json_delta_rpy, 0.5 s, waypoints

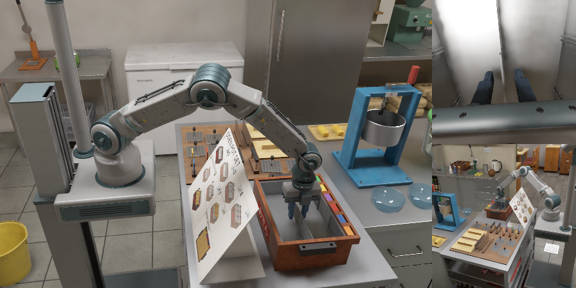R 623 -196 71, 0 1 -100, 100 -2 0, 32. Base. Camera 228 -1004 859, 13 84 -52, 99 -15 1

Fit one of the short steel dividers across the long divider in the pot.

{"arm": {"position": {"x": -1.7, "y": 7.0, "z": 47.8}}}
